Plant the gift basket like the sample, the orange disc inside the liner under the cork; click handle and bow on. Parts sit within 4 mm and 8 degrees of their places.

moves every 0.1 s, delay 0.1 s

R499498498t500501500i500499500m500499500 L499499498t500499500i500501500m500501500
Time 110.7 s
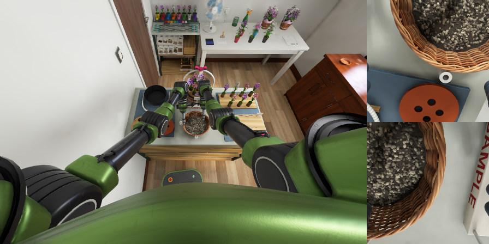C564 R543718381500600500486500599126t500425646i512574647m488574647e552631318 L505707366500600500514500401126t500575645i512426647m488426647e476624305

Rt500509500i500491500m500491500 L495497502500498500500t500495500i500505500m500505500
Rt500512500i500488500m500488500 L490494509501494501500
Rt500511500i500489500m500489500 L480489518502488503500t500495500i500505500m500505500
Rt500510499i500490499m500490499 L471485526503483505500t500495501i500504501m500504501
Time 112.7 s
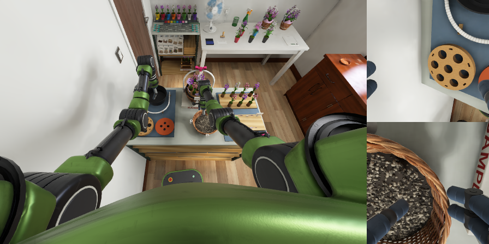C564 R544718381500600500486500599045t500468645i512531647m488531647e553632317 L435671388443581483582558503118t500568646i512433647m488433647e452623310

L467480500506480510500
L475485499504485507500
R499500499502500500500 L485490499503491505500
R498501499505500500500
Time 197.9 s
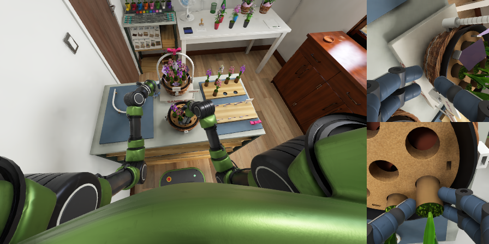C564 R504673339456589493513499401024t500479645i512520646m488522647e562659253 L466657384518579558542440568013t500516645i512486646m488485646e452656259

R500511499
hold
hold
hold
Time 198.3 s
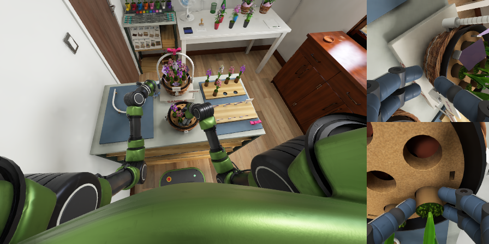C564 R504676339456589494513499401024t500479645i512520646m488522647e563659252 L466657384518579558542440568013t500516645i512486646m488485646e452656259

Rt500506498i500495498m500494498
Rt500502500i500498500m500498500
Rt500499500i500501500m500501500
Rt500498500i500503500m500502500
Rt500497500i500504500m500503500
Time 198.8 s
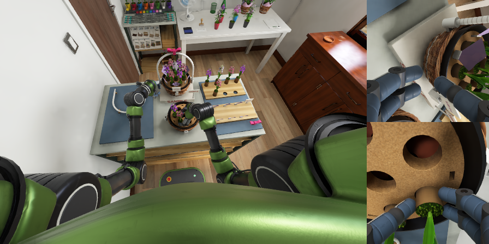C564 R504676339456589494513499401027t500478646i512521646m488523647e563659252 L466657384518579558542440568013t500516645i512486646m488485646e452656259

Rt500496500i500505500m500504500
Rt500491500i500509500m500508500
Rm500506500
hold
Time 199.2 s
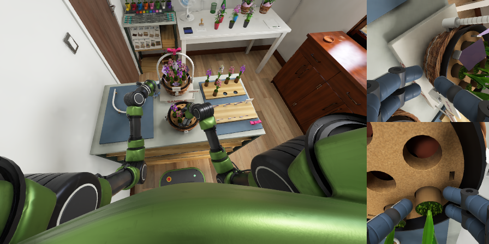C564 R504676339456589494513499401041t500470646i512528646m488530647e563659252 L466657384518579558542440568013t500516645i512486646m488485646e452656259

hold
R502498499
R507493500
R514486501
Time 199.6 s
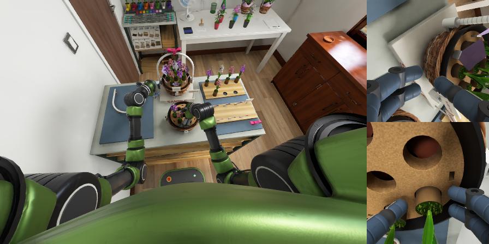C564 R505675339456589493513499401046t500468646i512531646m488531647e563659252 L466657384518579558542440568013t500516645i512486646m488485646e452656259

R521480503500501500500
R526477506500502500500
R534480515499508500500
R541484525498515500500
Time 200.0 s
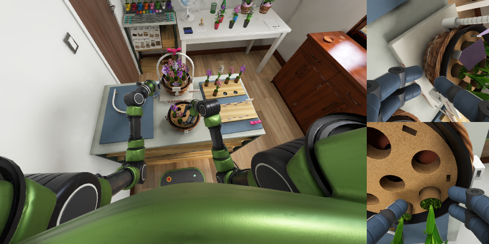C564 R513669342455589495510499401046t500468646i512531646m488531647e562659254 L466657384518579558542440568013t500516645i512486646m488485646e452656259

R549490535498521500500
R554493542499525499500
R558498547500526499500
R558501548501527499500
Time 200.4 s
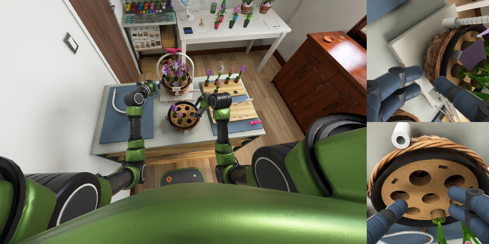C564 R530666356455589505484497401046t500468646i512531646m488531647e561658261 L466657384518579558542440568013t500516645i512486646m488485646e452656259

R559505549501527499500
R558508548501527499500
R558511548502526499500
R558514548502525499500
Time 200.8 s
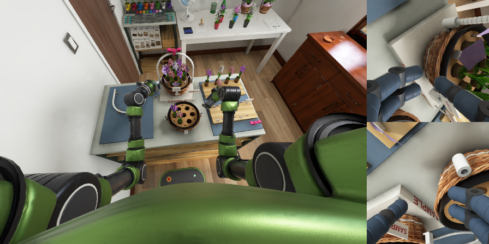C564 R550668373459589519454498411046t500468646i512531646m488531647e562657270 L466657383518579558542440568013t500516645i512486646m488485646e452656259

R557517548502524499500
R554518547502523499500
R546518545502520499500
R537516542502517500500
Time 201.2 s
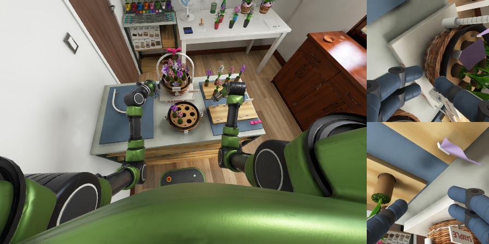C564 R568675390466589530432499427046t500468646i512531646m488531647e565655280 L466657383518579558542440568013t500516645i512486646m488485646e452656259

R526513535502513500500
R516509526502509500500
R508504514501505499500
R503501506
